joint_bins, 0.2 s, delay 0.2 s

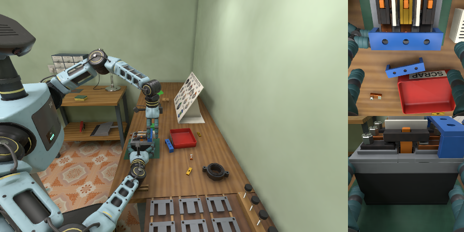R joints 47 50 -81 106 -10 18 153, 449 16 44, 26 96 -13, 97 -26 1, 105, tips 19 -60 131, 19 61 132, -19 60 132, -19 -59 132. L joints 121 8 -128 76 -50 71 125, 519 42 125, 0 0 -100, 26 96 0, 104, tips 19 60 131, 19 -60 131, -19 -60 131, -19 60 131. Torso joints 610. Base. Camera 375 -644 582, 31 82 -48, 94 -34 3

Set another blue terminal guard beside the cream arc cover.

128 128 128 128 128 128 128 205 128 128 128 128 128 128 128 128 128 128 128 128 122 130 131 128 121 127 131 238 128 128 128 128 128 128 128 128 128 128 128 128 128 128 128 128
